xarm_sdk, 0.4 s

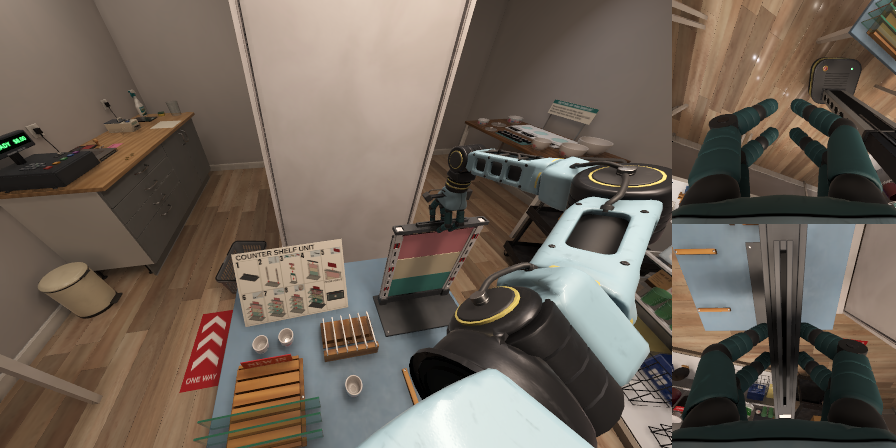R 318 -664 1169, -1 -1 -100, 86 -51 0, 25, tips 19 -20 130, 19 21 131, -19 21 131, -19 -20 130. L 204 499 1226, 0 0 -100, 0 -100 0, 12, tips 19 15 131, 19 -14 131, -19 -14 131, -19 14 131. Base. Head -40 40. Camera 116 -56 1628, 59 -49 -64, -64 -77 0
right.set_servo_cartesian([317.8, -663.8, 1168.7, -179.8, 0.5, 59.3])
right.set_gripper_position(188)
right.move_thumb(18.7, -20.2, 130.0)
right.move_index(18.6, 20.7, 130.8)
right.move_middle(-18.6, 20.8, 130.5)
right.move_ring(-18.6, -20.3, 130.4)
left.set_servo_cartesian([204.0, 498.6, 1225.7, 179.9, 0.2, 0.2])
left.set_gripper_position(93)
left.move_thumb(18.6, 14.5, 131.2)
left.move_index(18.6, -13.9, 131.1)
left.move_middle(-18.6, -13.9, 131.1)
left.move_ring(-18.6, 14.2, 131.1)
base.move(0.0, 0.0, 0.0)
head.move(-40.0, 40.0)

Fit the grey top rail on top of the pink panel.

right.set_servo_cartesian([318.3, -663.3, 1151.1, -179.8, 0.5, 59.3])
right.set_gripper_position(75)
right.move_thumb(18.7, -0.5, 121.7)
right.move_index(18.6, -13.3, 113.0)
right.move_middle(-18.6, -11.2, 113.8)
right.move_ring(-18.6, 11.8, 113.6)
left.set_servo_cartesian([204.2, 498.6, 1225.7, 179.9, 0.2, 0.2])
left.set_gripper_position(96)
left.move_thumb(18.6, 14.7, 131.3)
left.move_index(18.6, -13.9, 131.2)
left.move_middle(-18.6, -13.9, 131.2)
left.move_ring(-18.6, 14.6, 131.2)
